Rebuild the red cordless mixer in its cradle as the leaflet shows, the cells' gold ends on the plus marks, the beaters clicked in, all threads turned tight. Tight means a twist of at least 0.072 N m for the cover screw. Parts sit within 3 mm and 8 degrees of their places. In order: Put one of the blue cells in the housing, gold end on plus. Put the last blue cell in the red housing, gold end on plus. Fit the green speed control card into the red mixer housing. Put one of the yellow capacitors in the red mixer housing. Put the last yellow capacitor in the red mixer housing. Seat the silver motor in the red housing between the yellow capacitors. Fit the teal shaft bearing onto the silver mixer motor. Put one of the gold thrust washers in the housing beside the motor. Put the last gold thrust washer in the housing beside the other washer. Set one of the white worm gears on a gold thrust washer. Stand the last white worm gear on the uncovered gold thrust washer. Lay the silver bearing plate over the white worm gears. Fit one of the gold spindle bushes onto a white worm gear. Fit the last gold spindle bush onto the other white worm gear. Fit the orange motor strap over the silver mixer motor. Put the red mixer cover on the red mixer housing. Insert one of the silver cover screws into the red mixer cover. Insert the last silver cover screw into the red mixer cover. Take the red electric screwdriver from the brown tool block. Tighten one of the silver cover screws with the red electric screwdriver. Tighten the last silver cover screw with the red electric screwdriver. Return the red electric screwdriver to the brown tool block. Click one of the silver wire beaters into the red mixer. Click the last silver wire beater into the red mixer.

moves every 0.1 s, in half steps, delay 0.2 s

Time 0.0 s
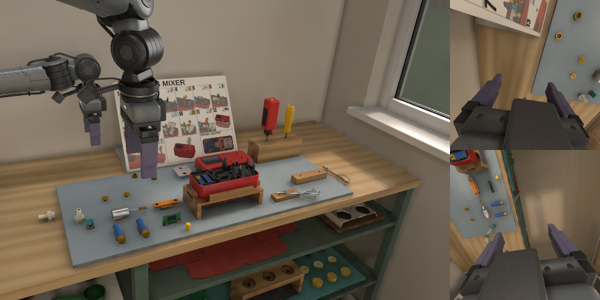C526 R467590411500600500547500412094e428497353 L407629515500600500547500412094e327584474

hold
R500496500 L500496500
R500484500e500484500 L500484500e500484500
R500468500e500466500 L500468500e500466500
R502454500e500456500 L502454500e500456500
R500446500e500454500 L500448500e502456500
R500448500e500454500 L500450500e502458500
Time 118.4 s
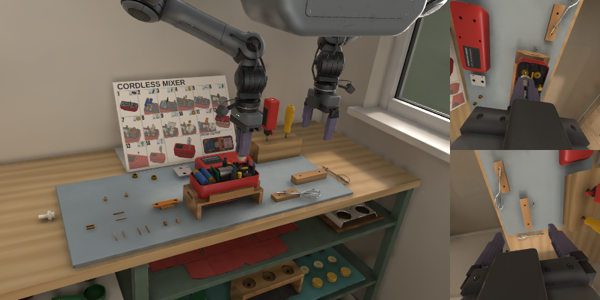C526 R580614523500600500453500588094e644510543 L522622494500600500547500412010e455522490

hold
L500506500
L500512500
L502514500
L502514500
L500512498
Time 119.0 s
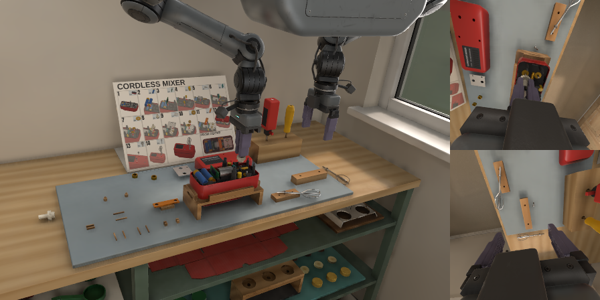C526 R580614523500600500453500588094e644510543 L522624494500600500547500412010e455523489

L500510500
L500506500
L500506500
L500506500
L500506500
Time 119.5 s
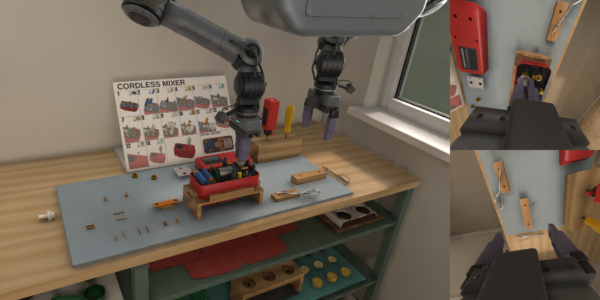C526 R580614523500600500453500588094e644510543 L522626494500600500547500412010e456524489

L500506500
L500506500
hold
hold
hold
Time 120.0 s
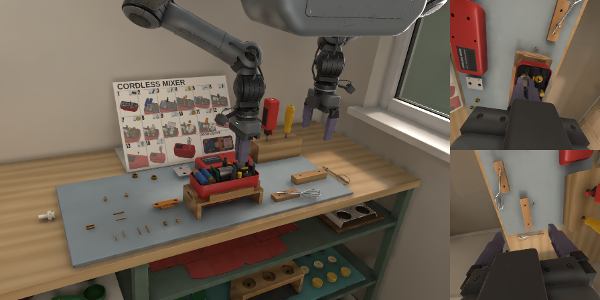C526 R580614523500600500453500588094e644510543 L522628494500600500547500412010e456525488

L500502500
L500504500
L500506500
hold
L500504500
L500502500500500500510
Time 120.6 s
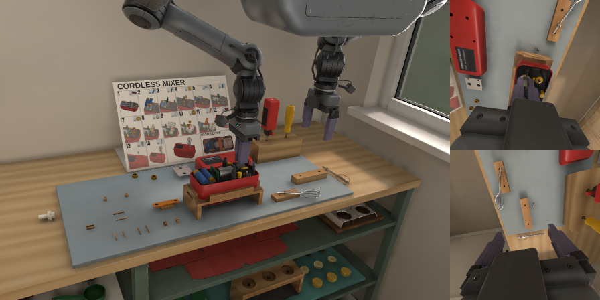C526 R580614523500600500453500588094e644510543 L522629494500600500547500412010e456526488

L500502500500500500506
hold
hold
hold
hold
L500496500
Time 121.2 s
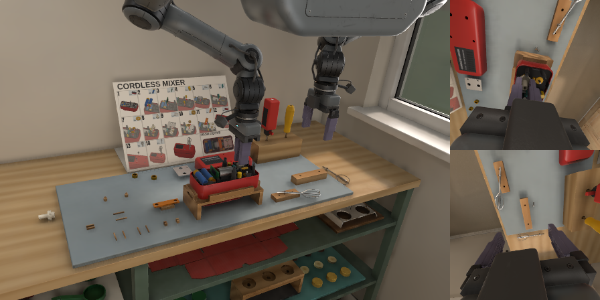C526 R580614523500600500453500588094e644510543 L522629494500600500547500412015e456526488

L500486500
L500470500
L494452499
L486440497500500500510
L463442488e458458498
